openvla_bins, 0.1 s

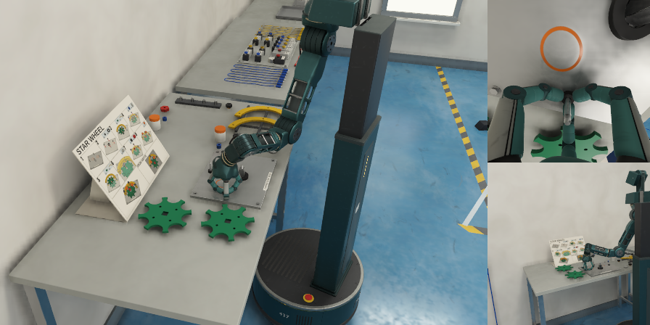R -66 118 1690, -2 83 56, 90 26 -35, 15, tips 0 -18 136, 14 8 136, -12 7 136. Base. Camera 1053, 2 -83 -56

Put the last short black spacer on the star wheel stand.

128 128 128 128 128 128 29 128 127 128 129 129 128 127 129 128 128 128 128
